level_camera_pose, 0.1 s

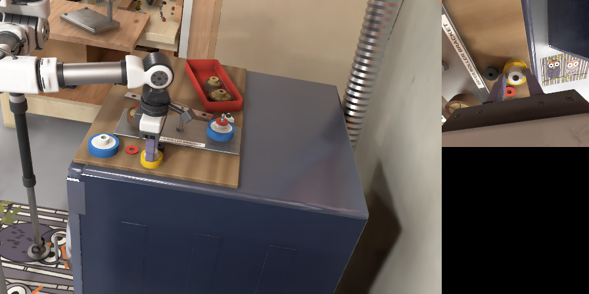R -66 726 940, 0 100 0, -9 0 -100, 40. Base. Camera 773, 9 59 80, 99 -15 0
R483682485500600500491500400040 B500500500

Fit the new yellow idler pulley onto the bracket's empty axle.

R483682485500600500491500400000
